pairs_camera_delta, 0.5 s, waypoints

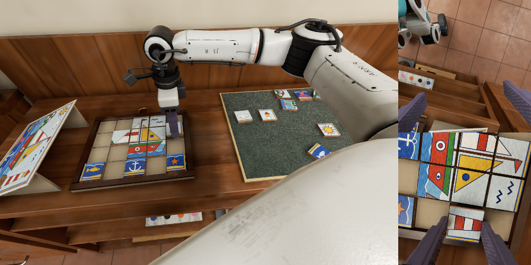R -81 -21 561, 1 65 76, -14 -76 64, 55. L -416 174 91, 0 64 77, -87 38 -32, 128. Base. Head -30 50. Camera 465, 0 -64 -77

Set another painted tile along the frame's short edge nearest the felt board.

R: position x=-1 y=+4 z=+2 rotation rx=+0.0 ry=-0.1 rz=+0.3 grip=-10 | L: position x=+0 y=+1 z=-1 | base forward=+0 left=+0 turn_left=+0.0 | head pan=+0.1 tilt=-0.1
